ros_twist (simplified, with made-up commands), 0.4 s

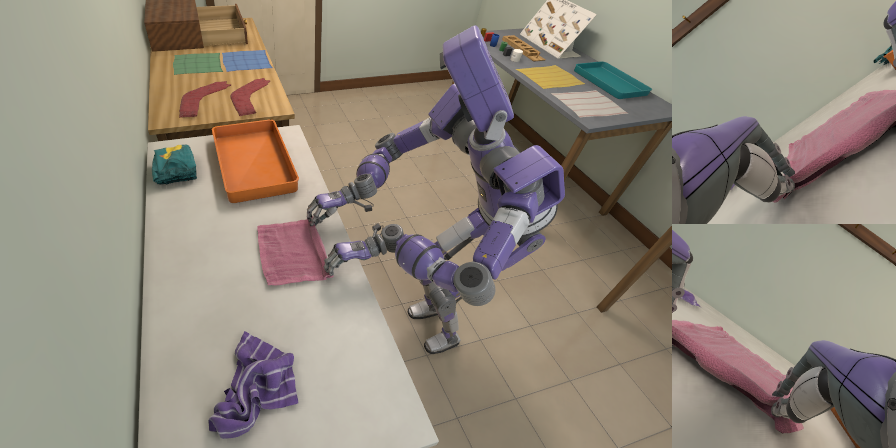R 612 -106 30, 57 5 -82, 82 7 57, 0, tips 16 38 125, 22 54 127, 1 52 126, -12 47 122. L 611 100 29, 58 0 -82, -82 0 -58, 0, tips 14 -39 124, 21 -52 126, 3 -54 126, -12 -47 121. Base. Camera 867 860 1034, -23 -66 -71, -96 28 5

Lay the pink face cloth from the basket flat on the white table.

right_twist: {linear: {x: 0.006, y: 0.002, z: -0.006}, angular: {x: -0.01, y: -0.04, z: 0.00}}
right_gripper: {position: 0.000}
right_thumb: {thumb_x: 0.000, thumb_y: 0.000, thumb_z: 0.000}
right_index: {index_x: 0.000, index_y: 0.000, index_z: 0.000}
right_middle: {middle_x: 0.000, middle_y: 0.000, middle_z: 0.000}
right_ring: {ring_x: 0.000, ring_y: 0.000, ring_z: 0.000}
left_twist: {linear: {x: 0.004, y: -0.001, z: -0.006}, angular: {x: 0.01, y: -0.02, z: 0.00}}
left_gripper: {position: 0.000}
left_thumb: {thumb_x: 0.000, thumb_y: 0.000, thumb_z: 0.000}
left_index: {index_x: 0.000, index_y: 0.000, index_z: 0.000}
left_middle: {middle_x: 0.000, middle_y: 0.000, middle_z: 0.000}
left_ring: {ring_x: 0.000, ring_y: 0.000, ring_z: 0.000}
cmd_vel: {linear: {x: 0.000, y: 0.000}, angular: {z: 0.000}}
